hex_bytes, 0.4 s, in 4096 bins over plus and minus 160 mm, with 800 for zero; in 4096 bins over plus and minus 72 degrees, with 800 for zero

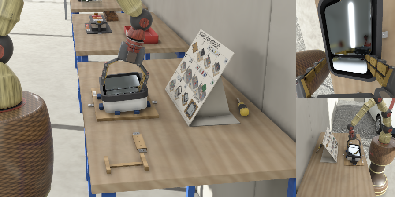R -100 573 1725, -28 96 1, 96 27 7, 131. Base. Camera 658, 0 33 94, 100 -1 0

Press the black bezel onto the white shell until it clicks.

7DB8148397A77FE7C300F800800800
